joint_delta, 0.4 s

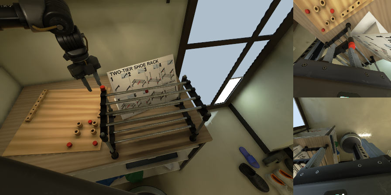R joints 151 59 -133 126 -84 29 -155, 383 -421 394, 0 0 -100, -84 -54 0, 110. L joints 117 48 -118 105 -74 24 26, 489 341 292, -9 -15 -98, 88 -48 -1, 40. Torso joints 844. Head 13 49. Camera 126 15 707, 64 14 -76, 22 -98 0

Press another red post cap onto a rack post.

R498501499498501498498500 L490606447575505480348500
